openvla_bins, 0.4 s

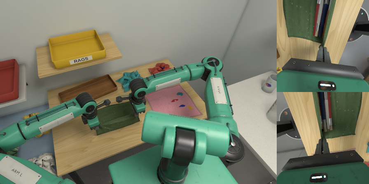R -14 119 992, -7 66 75, -39 -71 59, 3. L -217 180 940, 4 64 76, 39 69 -60, 3. Base. Camera 921, 1 -67 -74

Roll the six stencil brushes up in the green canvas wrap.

124 120 135 112 132 125 9 124 120 135 111 132 124 8 128 128 128
